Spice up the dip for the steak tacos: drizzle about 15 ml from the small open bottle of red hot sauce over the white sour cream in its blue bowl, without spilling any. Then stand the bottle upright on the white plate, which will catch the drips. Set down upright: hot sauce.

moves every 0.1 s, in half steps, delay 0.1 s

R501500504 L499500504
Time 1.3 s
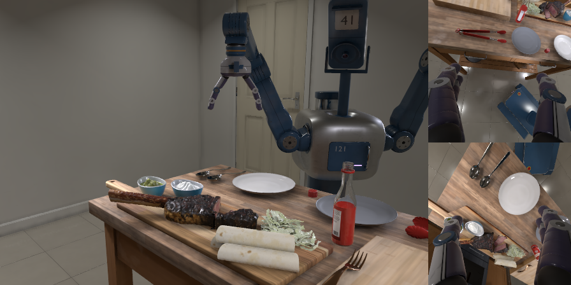C512 R516528528500600505600500500126t500425646i512574647m488574647e539500601 L680532490446575461430486570126t500575645i512426647m488426647e707494598

R501498504
R504502499498504500500
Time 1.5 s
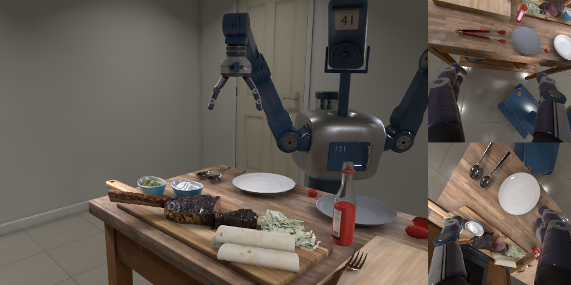C512 R516527528500600505600500499126t500425646i512574647m488574647e539500601 L680532490446575461430486570126t500575645i512426647m488426647e707494598

R510506488496508501500
R516508477491514502500
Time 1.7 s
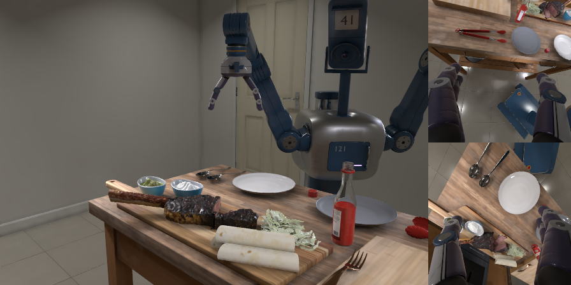C512 R517528526500600503600500497126t500425646i512574647m488574647e540500600 L680532490446575461430486570126t500575645i512426647m488426647e707494598

R525512466486520501500
R533516455482528501500
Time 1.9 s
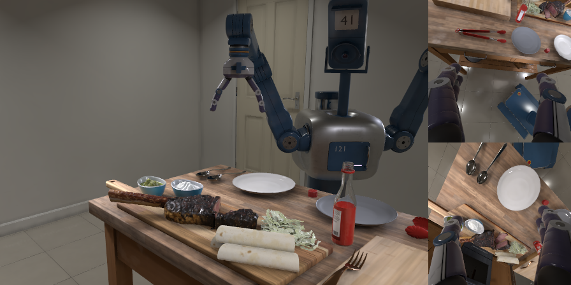C512 R519529523499600501600501492126t500425646i512574647m488574647e540500600 L680532490446575461430486570126t500575645i512426647m488426647e707494598

R543518443478534500500
R551520434476538498500
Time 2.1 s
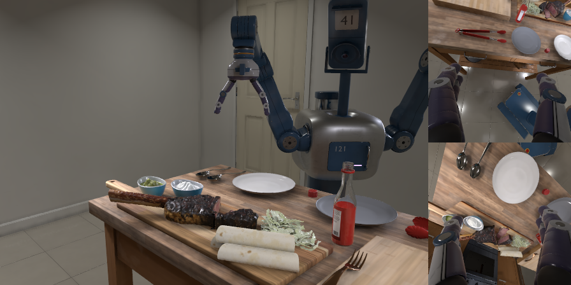C512 R522530518498600494598501482126t500425646i512574647m488574647e542499600 L680532490446575461430486570126t500575645i512426647m488426647e707494598

R558524427473544493500
R567526421470550486500
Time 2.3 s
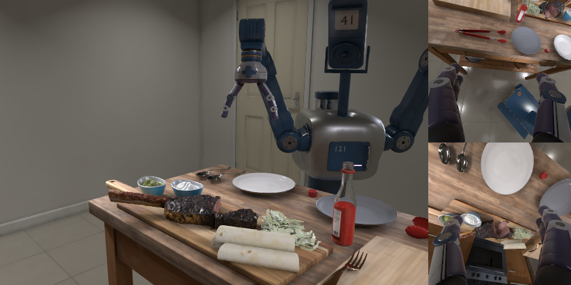C512 R527533510498599487595498469126t500425646i512574647m488574647e544498599 L680532490446575461430486570126t500575645i512426647m488426647e707494598

R574528418467556482500
R580528417466560475500
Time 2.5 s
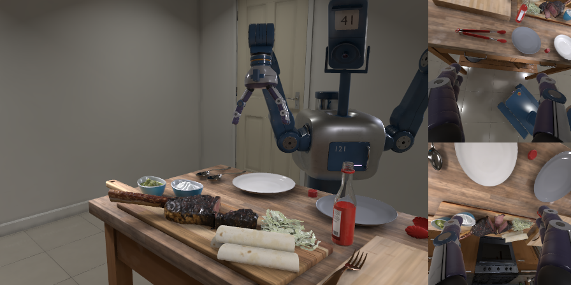C512 R534535501499597477587490453126t500425646i512574647m488574647e547497597 L680532490446575461430486570126t500575645i512426647m488426647e707494598

R586530416465564469500
R590532417464568461500
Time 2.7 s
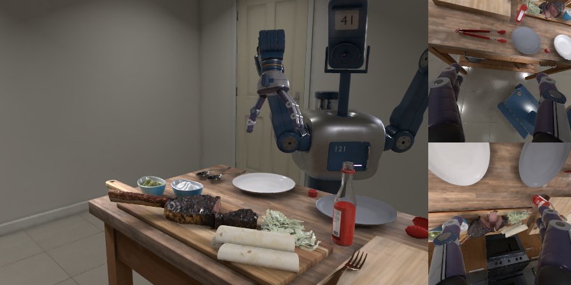C512 R543538492501594466574477437126t500425646i512574647m488574647e551496596 L680532490446575461430486570126t500575645i512426647m488426647e707494598

R589532423466570455500
R586530430467570449500
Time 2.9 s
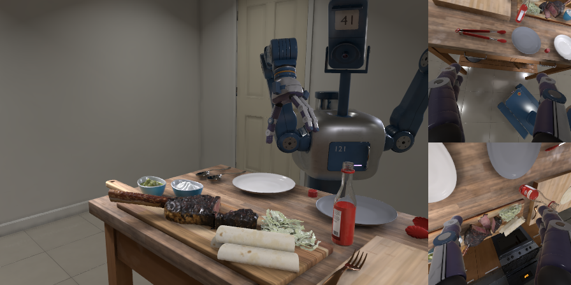C512 R552542483503589455552460425126t500425646i512574647m488574647e556495595 L680532490446575461430486570126t500575645i512426647m488426647e707494598

R581530435468570443500
R574530442468572439500
